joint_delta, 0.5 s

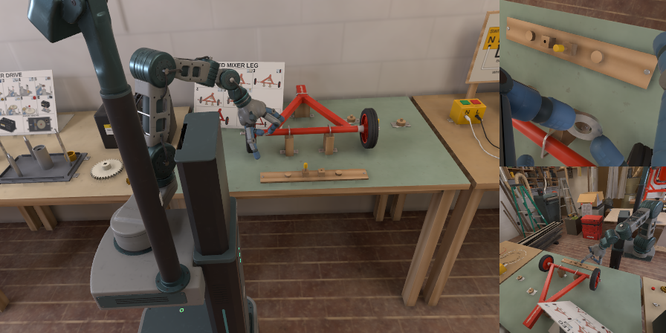R joints 104 25 9 114 31 35 -117, -345 -378 165, -51 5 -86, 70 -56 -45, 26, tips 0 -22 127, 99 0 155, 0 23 128, -97 0 155. Torso joints 565. Base. Camera -296 752 875, 2 -80 -60, -100 2 -6

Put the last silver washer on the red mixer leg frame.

R302386580577795290414485t500506496i500500500m500490492r500500500 B500500500
